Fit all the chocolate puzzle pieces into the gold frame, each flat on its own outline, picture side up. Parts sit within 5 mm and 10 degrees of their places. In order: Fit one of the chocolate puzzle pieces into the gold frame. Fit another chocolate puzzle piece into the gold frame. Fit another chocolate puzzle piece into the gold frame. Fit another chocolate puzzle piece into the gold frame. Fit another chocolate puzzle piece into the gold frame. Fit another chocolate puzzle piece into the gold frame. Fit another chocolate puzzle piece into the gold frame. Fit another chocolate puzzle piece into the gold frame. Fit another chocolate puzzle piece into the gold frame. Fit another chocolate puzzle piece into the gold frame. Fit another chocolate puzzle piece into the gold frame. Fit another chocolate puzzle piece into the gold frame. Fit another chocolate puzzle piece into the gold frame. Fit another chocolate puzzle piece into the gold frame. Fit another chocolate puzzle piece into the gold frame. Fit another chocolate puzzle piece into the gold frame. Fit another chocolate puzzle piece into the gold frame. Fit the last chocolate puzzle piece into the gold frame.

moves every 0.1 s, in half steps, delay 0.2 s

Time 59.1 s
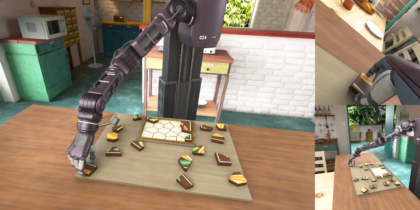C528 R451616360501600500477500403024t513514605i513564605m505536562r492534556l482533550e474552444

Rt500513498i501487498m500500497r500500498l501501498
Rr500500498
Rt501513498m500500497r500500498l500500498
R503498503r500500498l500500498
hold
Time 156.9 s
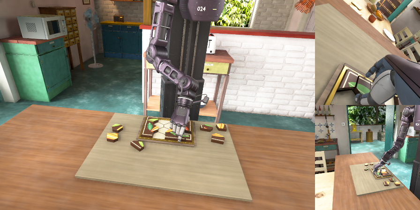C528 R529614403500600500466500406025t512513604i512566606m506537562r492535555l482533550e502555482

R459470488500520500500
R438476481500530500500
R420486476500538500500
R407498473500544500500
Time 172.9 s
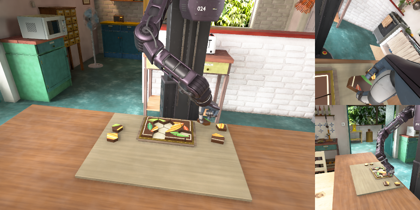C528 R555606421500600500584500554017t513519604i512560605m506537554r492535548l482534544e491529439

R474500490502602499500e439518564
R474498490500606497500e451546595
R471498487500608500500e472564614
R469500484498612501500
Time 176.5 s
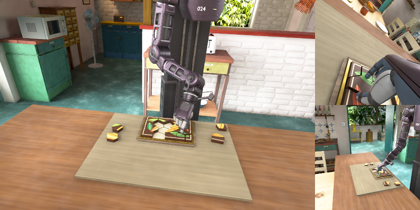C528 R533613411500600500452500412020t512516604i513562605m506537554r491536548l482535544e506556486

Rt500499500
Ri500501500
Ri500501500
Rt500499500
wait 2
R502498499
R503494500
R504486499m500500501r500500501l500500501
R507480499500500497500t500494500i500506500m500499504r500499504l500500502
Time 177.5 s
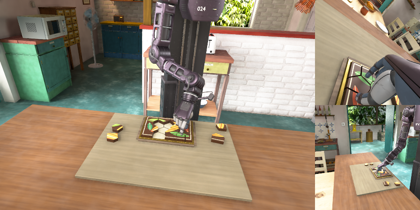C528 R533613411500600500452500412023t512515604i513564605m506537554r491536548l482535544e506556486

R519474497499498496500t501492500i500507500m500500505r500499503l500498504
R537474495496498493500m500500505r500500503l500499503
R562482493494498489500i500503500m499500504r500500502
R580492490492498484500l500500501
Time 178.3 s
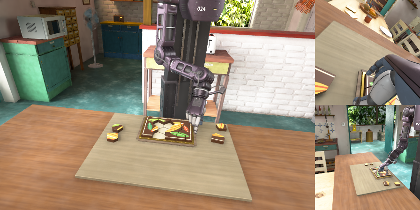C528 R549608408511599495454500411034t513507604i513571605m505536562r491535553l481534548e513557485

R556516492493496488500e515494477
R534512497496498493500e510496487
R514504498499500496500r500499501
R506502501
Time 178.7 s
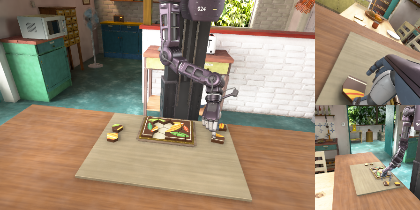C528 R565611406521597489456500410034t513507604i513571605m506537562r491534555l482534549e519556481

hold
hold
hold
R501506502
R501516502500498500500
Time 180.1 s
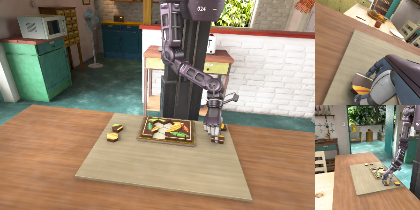C528 R567616406524597489457500410027t513512604i513566605m506537562r491533556l482533550e521556480

Rt500513498i501487498m500500497l501500498
Rm500500497r500500498l501501498
R502498499r500500498
R502494499m500500497r500500498l500500498
R500484500
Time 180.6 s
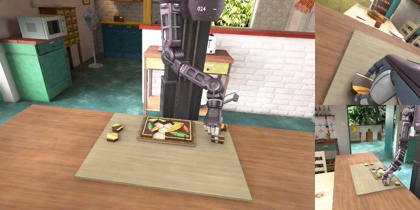C528 R567616406524597489457500410025t513513604i513565605m506537558r491533553l483533547e521556480

R498474501t501513498m500500497r500500498l500500498
R490466501e478502502
R477464501500498500500e459502495
R454468501500496500500m500501498r500501498l500501499e436500496
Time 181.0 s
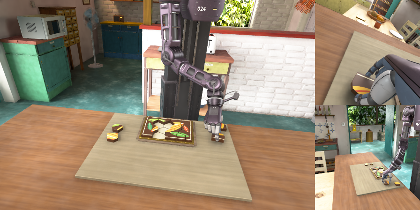C528 R567614406524597489457500410025t513513604i513565605m506537555r492533551l482533545e520556480

R432474502500494500500e423498504
R409484503500492500500e419496518
R390492503500492500500e407490523
R379500504500490500500
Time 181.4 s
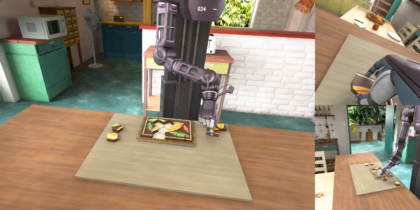C528 R558607406524597490459500409026t513513604i513565605m506538553r492534549l482534544e510556480

R370504504500490500500t502513498r500501499l500501499
R375508503500490500500
R379510502500490500500
R395512502501492502500e417458504
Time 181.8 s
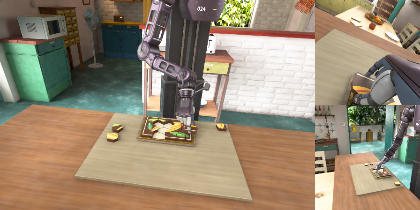C528 R535607407525596491465500406026t513513604i513565605m506538552r492534548l482535544e490553484

R413514502500494503500e435462500
R439512501498496501500
R460510502
R480506501500498500500
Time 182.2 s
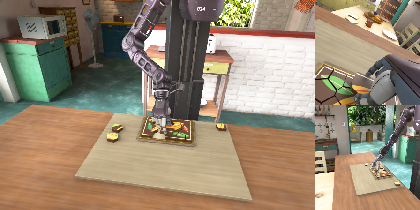C528 R513609407525597493471500404026t514513604i513565605m506538552r492535547l482535543e473545486

hold
hold
hold
R500502500
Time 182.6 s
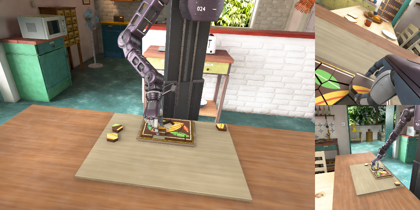C528 R508610407525597493472500404026t514513604i513565605m506538552r492535547l482535543e470542486

R500506500500498500500
R501510502
R503510500
R504510502
R503510503
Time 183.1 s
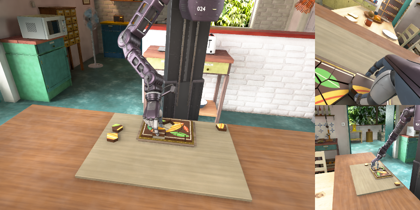C528 R507612407525597493473500404026t514513604i513565605m506538552r492535547l482535543e470542486

R503510503
R501510502
R502508499
R500506497
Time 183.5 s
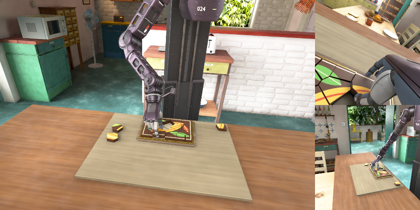C528 R508614408525597493473500404026t514513604i513565605m506538552r492535547l482535543e471543486

hold
R503502500t500509499i500490499r500501500
Rt500503500i500497500
Rt500499500i500501500r500499500
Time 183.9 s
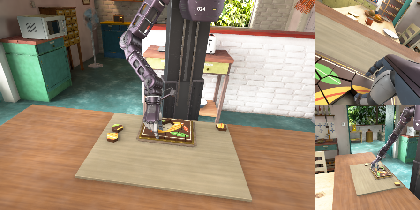C528 R507615407525597493473500404026t514513604i513565605m506538552r492535547l482535543e472544485

Rt500497500i501503500r500499500
Rt500496500i500504500
Ri500503500
Ri500503500
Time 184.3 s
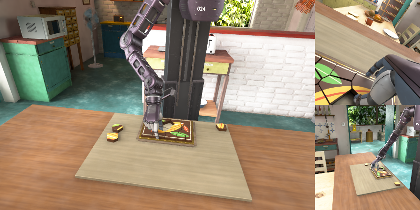C528 R508615407525597493473500404029t513511604i513567605m506538552r492535548l482535543e472544486

Rm500499502r500500501l500500501
R502500499m500499505r500499503l500498502
Rm500500506l501498505
Rm500500505r500499506l500499503
Rt499500500m500500505l500500502
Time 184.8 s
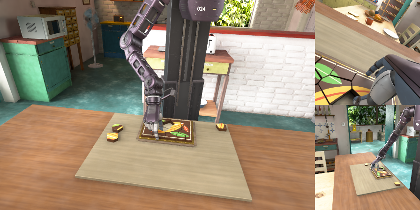C528 R508615407525597493473500404033t513508604i513570605m506537554r492534549l481535544e472544485

Rl500500501
Rm500500503l500500501
R501498502r500500501l500500501
R501494502l500500501
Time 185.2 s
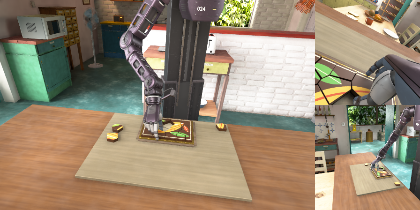C528 R508615407525597493473500404033t513508604i513570605m506537561r492533554l482534547e472544485

R501486502l501499502
R500476500
R491470502501500502500t500504500i500496500
R478468505501500504500t500509500i500491500m500500498r500501499l500500499
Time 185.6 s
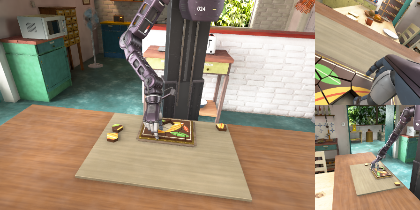C528 R507614407525597493473500404033t512508604i513570605m506537562r492533555l482533548e471544486

R456470510502502509500t500501500i499500500m499500500r500501500l500500501
R435476515505502512500
R414486519504502515500i500505500m500500501l500500501
R399496522504502517500
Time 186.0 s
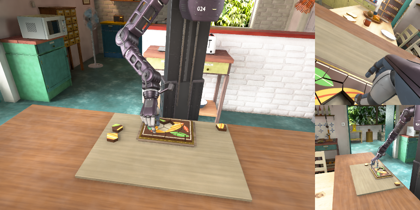C528 R503608408522597494473500404025t513513605i513564605m505537561r492534555l482533549e466540487

R395506524504504517500e457456507
R393512524505504519500
R404516522506502516500
R416516518504502515500
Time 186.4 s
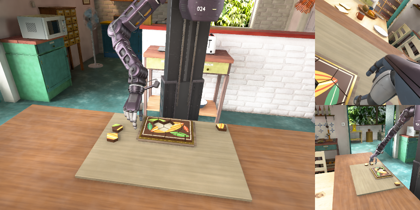C528 R483607413512599496471500404031t512510604i513569605m505537562r492534555l482533550e457531489

R439514514505502512500
R461510509502502509500
R481508505
hold
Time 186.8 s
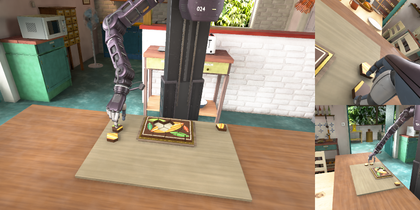C528 R466610416502600499470500405031t512510604i513569605m505537562r492534555l482533550e453526490

hold
hold
R503508500
R503516500
R503520500501502502500
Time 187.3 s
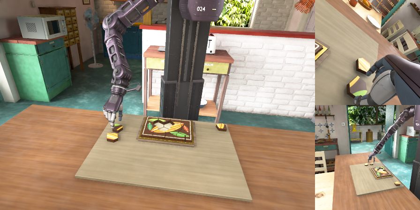C528 R463611417500600500469500405031t512510604i513569605m505537562r492534555l482533550e453526490

R502520499t500506500i500494500
R502514499i500490500
R503508500i500495500
R503502500t500501500i500498500
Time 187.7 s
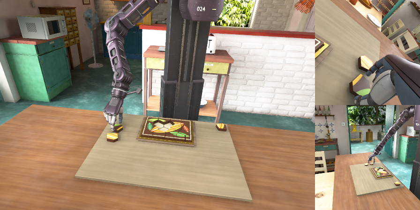C528 R463615417500600500468500405030t512510604i513568605m505537562r492534555l482533550e455529490

Rt500504499i500496499
Rt501508499i501492499m500500497r500500497l500500498
Rl501500498
Rt501508499i501492499
Rm500500497r500500498l501500498
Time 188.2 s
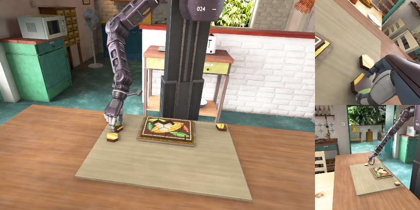C528 R463616417500600500468500405023t512514604i513563605m505537561r492534554l482533549e456530490

Rr500500498
Rm500500497r500500498l500500498
hold
R502498499m500500498r500500498l500500498
R502494499
R503484500
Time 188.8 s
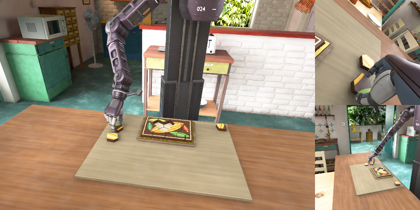C528 R463616417500600500468500405023t513515604i513563605m505537556r492534551l483533546e456530490

R503474500
R511468504500502500500m500501499r499501499l500501499
R527464504500506500500
R547468510500510500500
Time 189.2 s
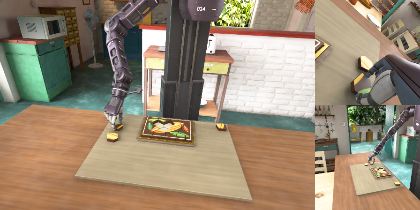C528 R463613417500600500468500405023t513515604i513563605m505537555r492534549l482533545e454528490

R570474512500516500500e516520513
R589486517500522500500
R605496520500526500500
R610504520500526500500
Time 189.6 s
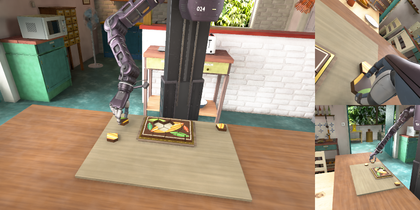C528 R471607419500600500462500407023t513515604i513563605m505538554r491535548l482534544e454528493

R612510522500526500500
R602512519500526500500e583560506
R588514518500522500500e578550506
R566512510500516500500e569538511
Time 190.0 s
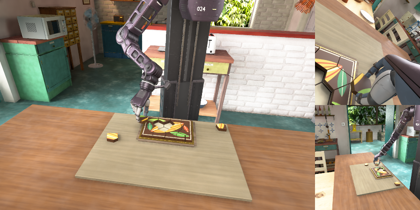C528 R492607423500600500446500416023t513515604i513563605m505538554r491535548l482534544e468542496

R545510507500510500500e557528515
R524506504e535514510
R510504502500502500500
hold
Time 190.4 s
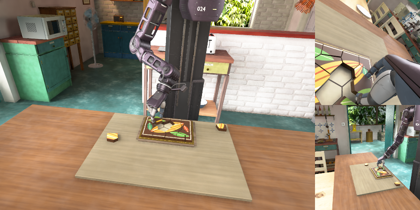C528 R506610425500600500436500423023t513515604i513563605m505538554r491535548l482534544e482550498

hold
hold
R501502502
R503506503e510504509
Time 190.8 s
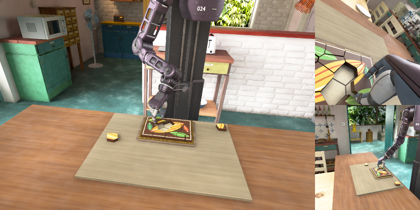C528 R507610425500600500436500423023t513515604i513563605m505538554r491535548l482534544e484551499

R501508502e516506513
R501510502e517506512
R500510500e511504507
R503510500t500506499i500494499r500501500l500501500
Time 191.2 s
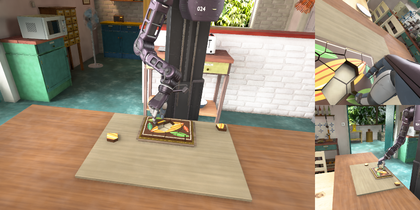C528 R507611426500600500436500423023t513515604i513563605m505538554r491535548l482534544e486551500

R502506499t500502500i500498500r500501500
R502504499t500499500i500501500r500499500l500499500
Rt500497500i500503500r500499500l500499500
Rt500497500i500504500
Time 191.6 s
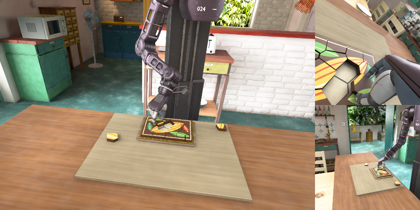C528 R507613426500600500436500423024t513514604i513563605m505538554r491535548l482534544e487552501

hold
hold
Ri500502500
Ri500502500
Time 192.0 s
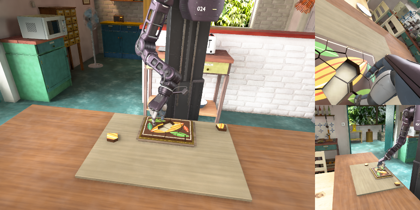C528 R507613426500600500436500423029t512511604i513566605m505538554r491534548l482533544e487552501

hold
Ri500502500
Ri501502500
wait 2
R503498500
R503492500
R503486500m500500502r500500501l501500501
R502480499500502500500t500498500i499502500m500499504r500499502e509502508
R497476497500510500500m500499506r500499505l501499504e529508513
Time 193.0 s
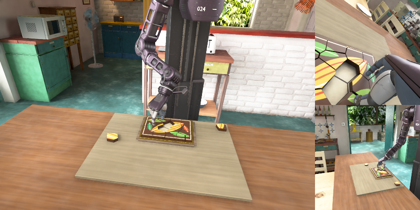C528 R507613426500600500436500423030t513511604i514569605m505538554r491534548l482533544e487552501

R496474495500522500500i499501500m500499505e548514514
R487478490500536500500m500500504e564518504
R476484484501548502500r500500502e582520492
R457492473501558502500l500500501e600520477
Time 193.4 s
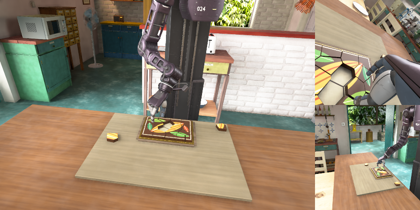C528 R506608426501600500431500428032t512509604i513570605m505537560r492533552l482532547e492553503

R441498466501560502500m500500501r500500502l500500501e602516457
R419504456500556500500l500500501e574510433
R401506447498550501500l500500501e535502414
R386510438500542503500e498494400
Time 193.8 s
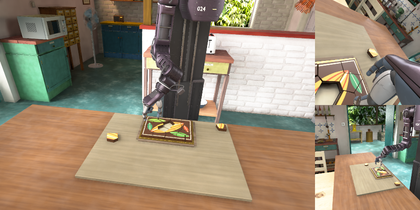C528 R498606421501600500410501457032t512509604i513570605m505537562r492533554l482532549e510557499

R384514435500532503500
R390516440500520503500
R405514449498512501500
R435510466498506501500e452482449
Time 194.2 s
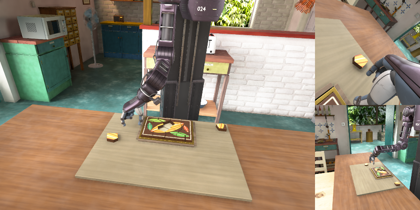C528 R477609410500600501401501485032t512509604i513570605m505537562r492533555l482532550e512556481

R459506479498504501500e463486468
R482502491
hold
hold
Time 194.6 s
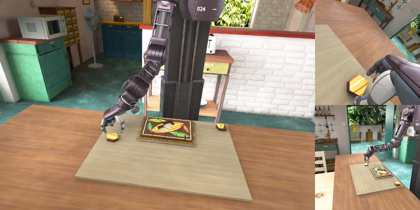C528 R462611402500600500400500491032t512509604i513570605m505537562r492533555l482532550e502553469

hold
R504506502
R504514502500498500500
R504520502
R503520500500498500500t500505500i500495500
